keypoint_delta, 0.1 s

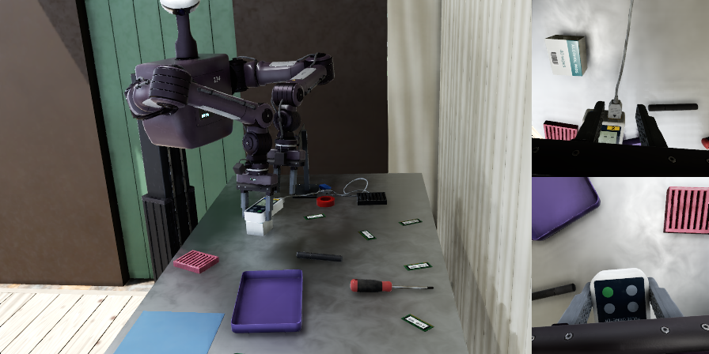R -70 607 1523, -8 98 -16, -88 1 47, 65. L 15 574 1636, -10 97 -20, 88 -1 -47, 40. Base. Camera 1585, -2 31 95, 100 7 0

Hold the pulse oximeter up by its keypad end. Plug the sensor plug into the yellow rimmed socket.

R500499500491500506509500496 L533483521503501504503501504 B500500500
